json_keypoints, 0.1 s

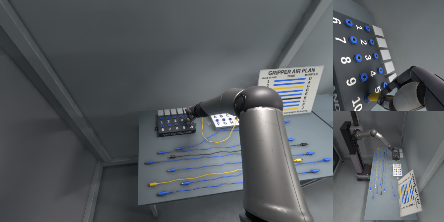R 627 -204 85, 8 -19 -98, 93 38 1, 0, tips 11 31 104, 14 46 105, 5 36 54, -8 34 49. Base. Camera 128 -9 678, 69 -7 -72, -11 -99 0
{"arm": {"points": [616.8, -181.3, 202.7, 617.4, -207.7, 85.2, 635.9, -200.1, 85.3], "thumb": [11.2, 31.2, 103.9], "index": [13.7, 45.5, 104.9], "middle": [5.2, 36.5, 54.0], "ring": [-8.2, 34.2, 48.8]}, "base": [0.0, 0.0, 0.000]}

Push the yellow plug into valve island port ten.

{"arm": {"points": [616.8, -182.9, 185.3, 616.2, -209.1, 67.8, 634.7, -201.6, 67.8], "thumb": [13.1, 37.7, 101.9], "index": [14.9, 38.5, 102.8], "middle": [5.2, 36.9, 53.3], "ring": [-8.2, 35.2, 48.1]}, "base": [0.0, -0.1, 0.000]}
